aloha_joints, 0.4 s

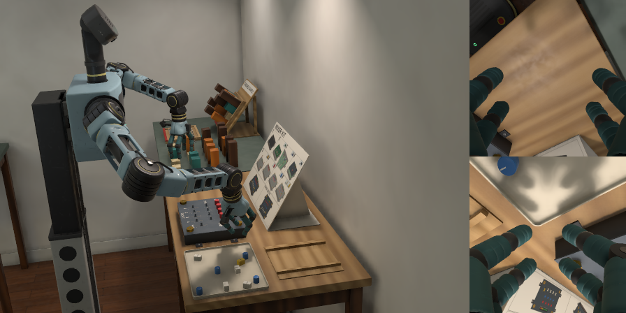R joints 39 65 -62 106 -107 57 68, 456 -250 81, 19 29 -94, -84 54 0, 26, tips 19 -22 131, 19 21 131, -19 19 131, -19 -19 131. L joints 86 91 -106 132 77 -75 -84, 329 332 156, 0 0 -100, 60 80 0, 80, tips 19 48 131, 19 -48 131, -19 -47 131, -19 47 131. Torso joints 830. Base. Camera 181 -1826 902, 16 93 -34, 98 -18 -4
[1.505, 1.589, -1.846, 2.302, 1.339, -1.313, -1.467, 0.72, 0.019, 0.048, 0.131, 0.019, -0.048, 0.131, -0.019, -0.047, 0.131, -0.019, 0.047, 0.131, 0.681, 1.141, -1.086, 1.844, -1.860, 1.003, 1.186, 0.23, 0.019, -0.022, 0.131, 0.019, 0.021, 0.131, -0.019, 0.019, 0.131, -0.019, -0.019, 0.131, 0.830, 0.000, 0.000, 0.000]

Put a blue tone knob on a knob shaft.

[1.504, 1.588, -1.846, 2.301, 1.338, -1.313, -1.467, 0.72, 0.019, 0.048, 0.131, 0.019, -0.048, 0.131, -0.019, -0.048, 0.131, -0.019, 0.048, 0.131, 0.619, 1.188, -1.076, 1.716, -1.809, 0.898, 1.121, 0.23, 0.019, -0.021, 0.131, 0.019, 0.021, 0.131, -0.019, 0.020, 0.131, -0.019, -0.021, 0.131, 0.830, 0.000, 0.000, 0.000]
